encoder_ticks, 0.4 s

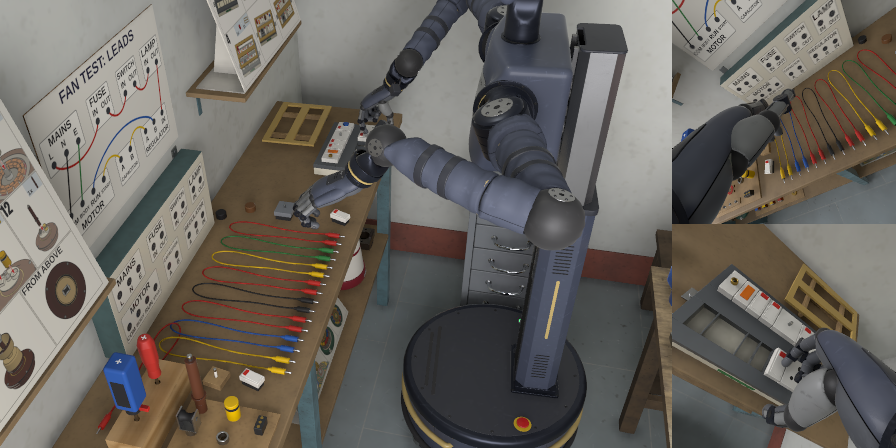R joints 92 76 -123 136 34 -60 83, 390 -284 868, -11 1 -99, 99 -7 -11, 34, tips 15 13 125, 16 80 125, 6 44 74, -10 40 66, -22 39 60. L joints 68 107 -58 136 82 -62 35, 378 391 1069, 0 0 -100, -100 0 0, 0, tips 64 -96 80, 23 -80 105, 5 -84 111, -13 -78 106, -31 -69 91. Torso joints 702. Base. Camera 137 1464 1947, 17 -76 -63, -98 -19 -3
3096,2913,645,3590,2435,1362,2990,34,15,13,125,16,80,125,6,44,74,-10,40,66,-22,39,60,2817,3267,1393,3590,2981,1347,2449,0,64,-96,80,23,-80,105,5,-84,111,-13,-78,106,-31,-69,91,702,0,0,2048

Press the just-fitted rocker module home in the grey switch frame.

3093,2813,687,3584,2477,1304,3047,40,15,11,125,16,85,125,6,44,74,-10,40,66,-21,39,60,2817,3265,1394,3588,2981,1346,2448,0,65,-96,79,23,-81,105,5,-84,111,-13,-78,106,-31,-69,91,702,0,0,2048
